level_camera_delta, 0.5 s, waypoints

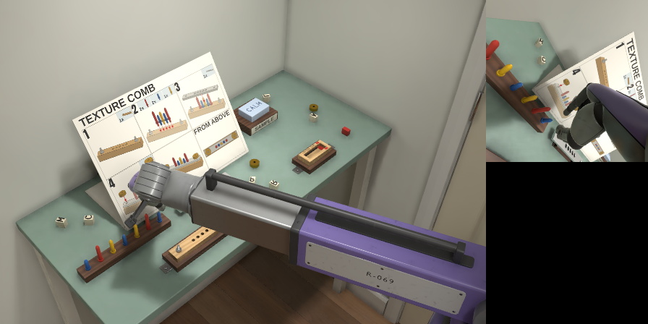R -204 937 876, 28 92 28, -70 0 71, 7, tips 15 29 122, 16 66 122, 6 36 87, -9 31 78, -19 32 71. Base. Camera 1030, 0 68 74, 100 0 0

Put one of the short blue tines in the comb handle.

R500549502499500500499t500500500i499500500m500500499r500500500l501500500 B500500500
